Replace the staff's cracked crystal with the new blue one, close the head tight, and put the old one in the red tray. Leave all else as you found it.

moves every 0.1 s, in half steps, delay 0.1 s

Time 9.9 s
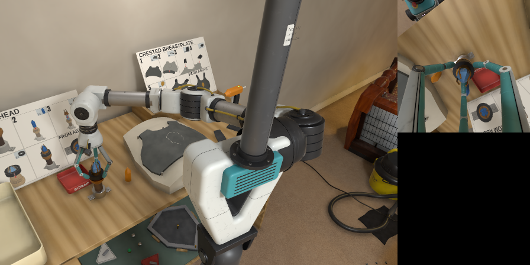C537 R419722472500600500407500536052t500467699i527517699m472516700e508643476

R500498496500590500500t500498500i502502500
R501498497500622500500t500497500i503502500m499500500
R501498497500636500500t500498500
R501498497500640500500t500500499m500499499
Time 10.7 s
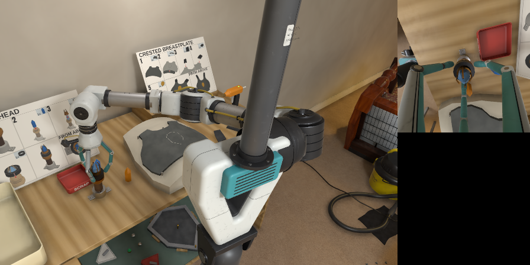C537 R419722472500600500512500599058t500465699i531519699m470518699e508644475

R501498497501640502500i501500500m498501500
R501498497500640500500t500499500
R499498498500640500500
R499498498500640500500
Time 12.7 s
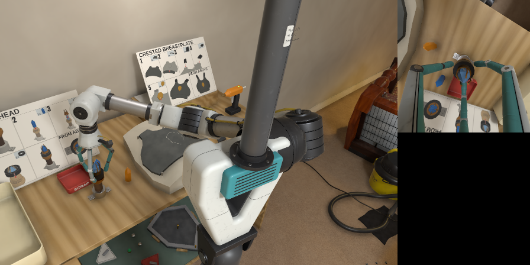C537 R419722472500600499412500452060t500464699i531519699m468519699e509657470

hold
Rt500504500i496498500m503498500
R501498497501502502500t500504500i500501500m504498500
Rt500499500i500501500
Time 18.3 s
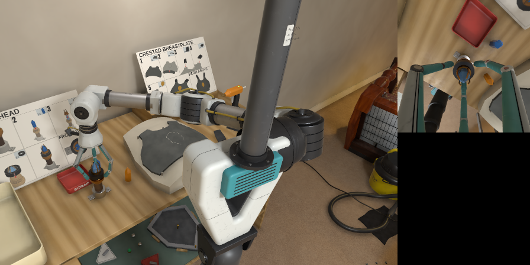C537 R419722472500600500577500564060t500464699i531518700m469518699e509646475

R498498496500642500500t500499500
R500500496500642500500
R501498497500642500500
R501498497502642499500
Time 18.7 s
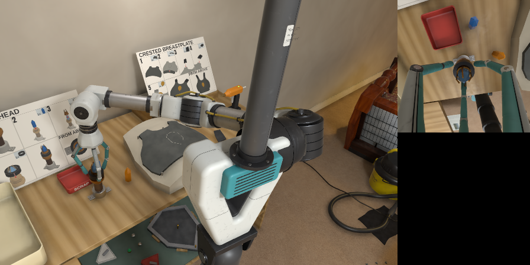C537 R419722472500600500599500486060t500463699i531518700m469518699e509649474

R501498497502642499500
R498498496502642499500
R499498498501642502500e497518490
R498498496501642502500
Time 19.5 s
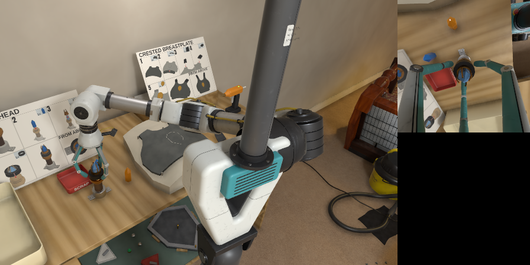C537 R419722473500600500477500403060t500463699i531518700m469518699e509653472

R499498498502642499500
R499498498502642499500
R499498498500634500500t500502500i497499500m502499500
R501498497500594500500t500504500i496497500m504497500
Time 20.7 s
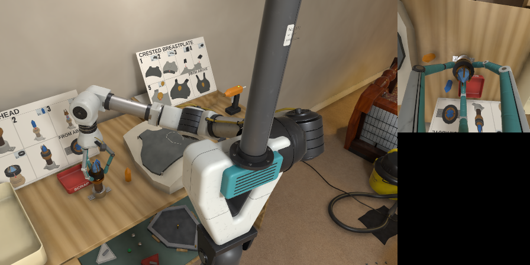C537 R419722472500600499406500466050t500468699i526515699m473514699e508657469

R502498499500364500500t500513497e500486509
R499498498500360500500
R499498498500358500500m518491495
R499498498500358500500
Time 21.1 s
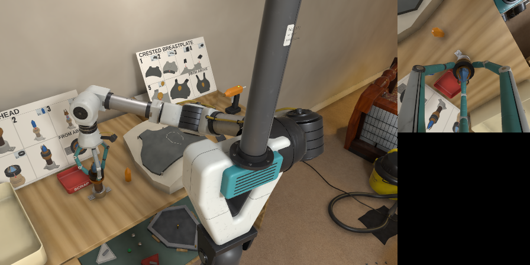C537 R419722472500600500457500410049t500469699i527515699m473515699e509655471

R499498498500358500500
R499498498500358500500
R499498498500358500500
R499498498500358500500e498488505
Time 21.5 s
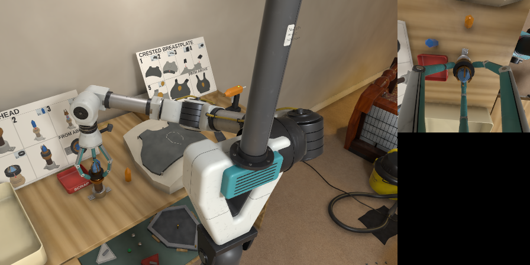C537 R419722472500600500538500407049t500469699i527515699m474515699e509652473

R501498497500358500500
R501498497500358500500
R499498498500358500500i483488495
R499498498500358500500
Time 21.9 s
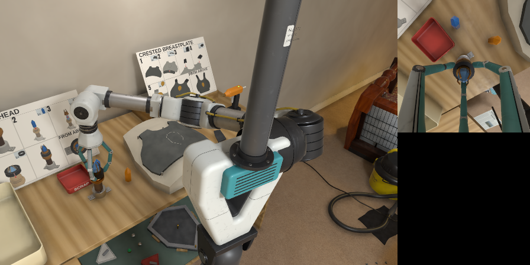C537 R419722472500600500594500465049t500469699i527515699m473515699e509649474

R499498498500358500500
R499498498500358500500
R499498498500358500500e498492501
R499498498500358500500
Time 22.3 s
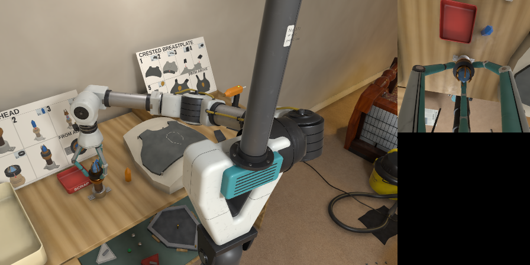C537 R419721472500600500589500545049t500469699i527515699m473515699e509647475

R499498498500358500500
R499498498500358500500
R499498498500358500500
R499498498499358498500
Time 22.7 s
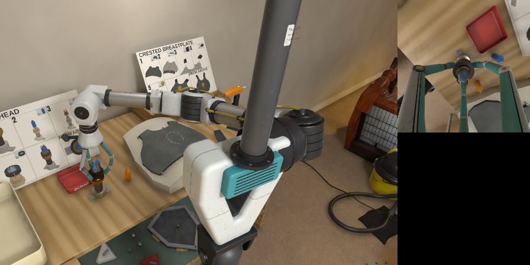C537 R419721472500600500527500596049t500469699i527515699m473515699e509645476

R501498497499358498500
R500498496500358500500i484488495m518492495e496496500
R501498497500358500500
R501498497500356500500
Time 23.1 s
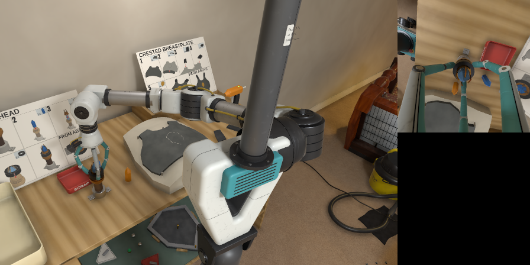C537 R419721472500600500447500585049t500469699i527515699m474515699e509643476

R499498498499364498500
R498498496499404498500
R500498496500448500500
hold
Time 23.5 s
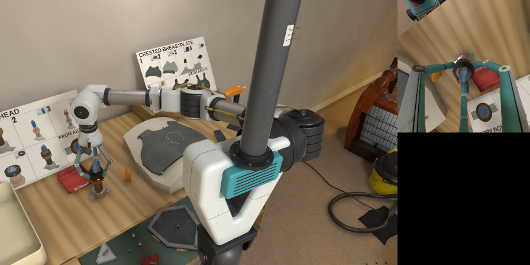C537 R419721473500600500405500531049t500469699i527514699m474516699e508642476

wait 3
Rt500506499i491494498m509495498
Rt500499500i500500501m501500500
R501498497502502499500i501500500m499500500
R499500498502508499500t500499500i501500500m499501500
R499500498500544500500t500498500i502501500m499501500
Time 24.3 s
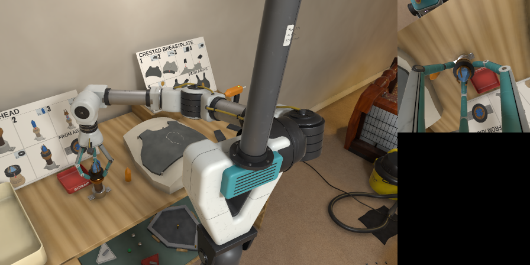C537 R419721472500600500404500527052t500468699i529516700m473517699e509642477

R499498498500582500500t500497500i502501500m498501500
R501498497500612500500
R501498497500624500500e500512496
R501498497500628500500i501501499m498501500
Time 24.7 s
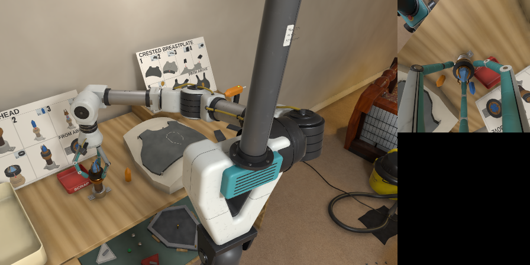C537 R419721473500600500420500561057t500465699i531516700m471518699e508642476

R501498497500628500500t500499501i501502500
R499498498502628499500m498500500
R499498498502628499500
R498498496503630501500
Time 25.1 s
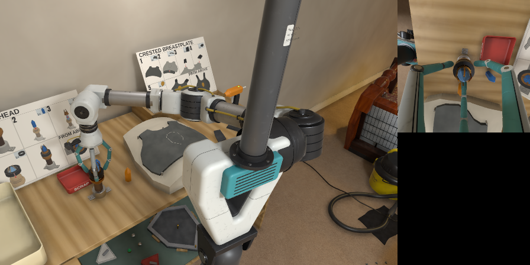C537 R419721473500600499483501598060t500464700i532518700m469519699e509644476

R501498497501630502500e500518496
R501500497501628502500
R501500497500628500500
R499498498502628499500
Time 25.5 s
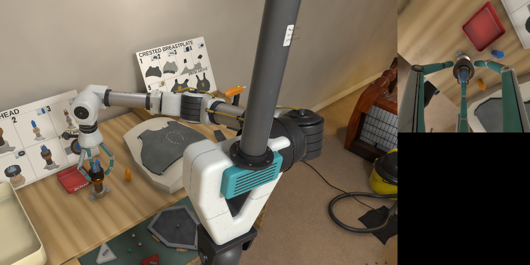C537 R419721472500600500555500584061t500463700i532518700m468518699e509646475

R498498496502628499500
R500498496502628499500
R500498496501622502500t500503500i497499500m502499500
R501498497501588502500t500505500i495497500m504498500
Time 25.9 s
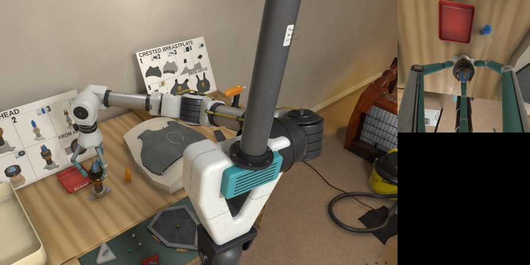C537 R419721472500600500597500524061t500463700i532518700m468518699e508647474

Rt500505500
Rt500505500i495497500m504498500
Rt500501500i499500500m504498500
R499498498500498500500t500504499i494497498m504497499
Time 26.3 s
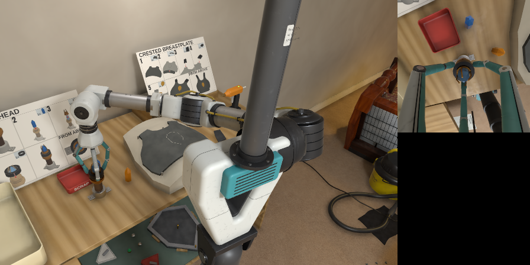C537 R419721472500600500599500486052t500468700i528516700m472517699e509648475

R499498498500490500500t500510497i487493496m511493497
R499498498500456500500t500515496i481490495m517490495
R501496497500418500500i482489495m518490495
R501496497502388499500
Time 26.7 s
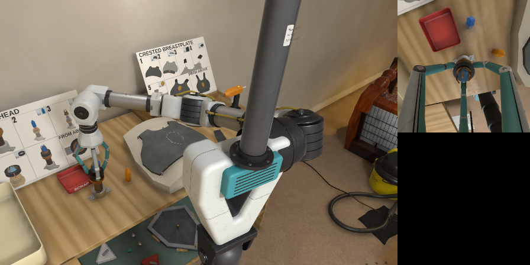C537 R419722473500600500600500493050t500470699i527516699m472516699e509648475

R501496497502376499500e496492500
R501496497500372500500
R501496497499372498500
R501496497499372498500
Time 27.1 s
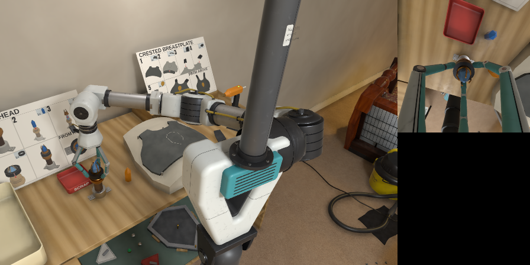C537 R419721472500600500582500557049t500470699i527516699m472516699e509646475

R501496497500372500500
R501496497500370500500
R502496499500370500500
R502496499500372500500
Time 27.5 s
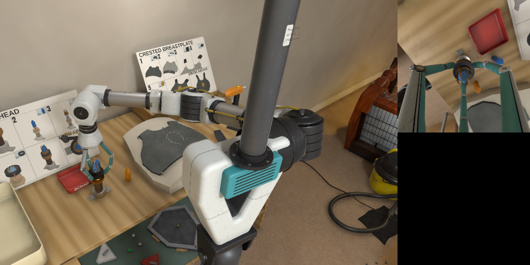C537 R419721472500600500521500598049t500469699i527516699m473516699e509644476

R502496499500372500500e496498500
R500496500499372498500
R499496498499372498500
R499496498500372500500
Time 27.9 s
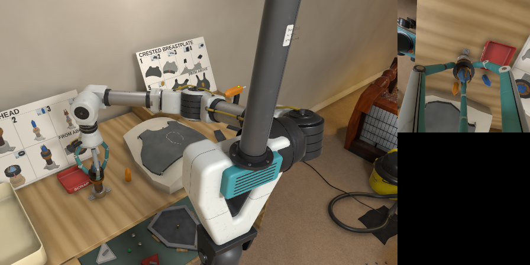C537 R419721472500600500449500586049t500469699i527515699m473516699e509643476

R501496497500378500500
R501494497500412500500
R499492498500452500500
R499484498500482500500
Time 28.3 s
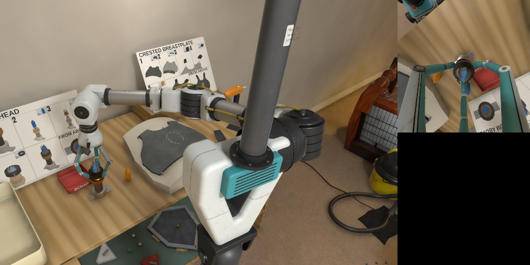C537 R419721472500600500406500534049t500469699i527515699m473516699e509642477

R499470498
R501448497
R500432496
R501426497
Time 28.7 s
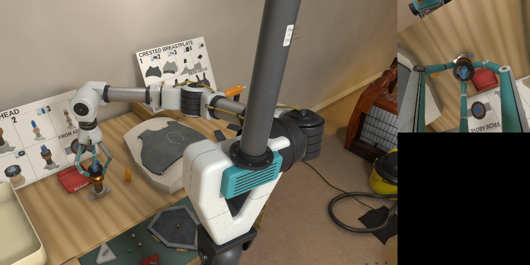C537 R419717473500600500403500526049t500469699i527515699m473516699e509639477

R501432497
R501452497
R500476496499502498500
hold
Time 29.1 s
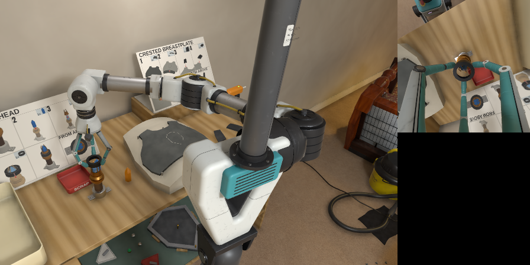C537 R419706473499600500403500526049t500469699i527515699m473516699e509634479

hold
hold
R520488494
R543482491
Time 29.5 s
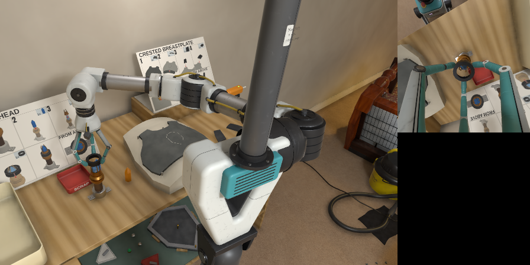C537 R419705472500600499404500527049t500469699i527515699m473516699e508633479

R575498488i483488495m518490495
R598524484500502500500e585534554
R608556481500502500500e591554549
R601576481
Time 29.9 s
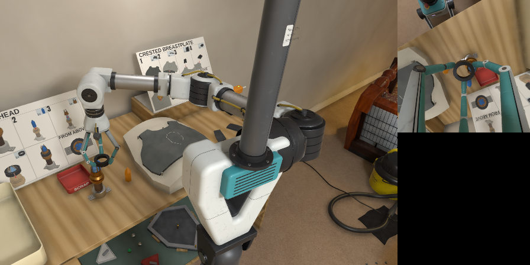C537 R429705471500600500404500527049t500469699i527515699m473516699e518635486

R585596482
R571608485
R554618487499502498500
R540622490i482490495
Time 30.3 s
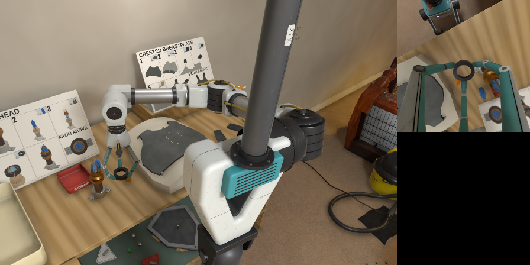C537 R445720469500600500404500528049t500469699i527515699m473516699e531645491

R527616490
R516604496
R507582496
R503558496t500510498i487492497m513492496
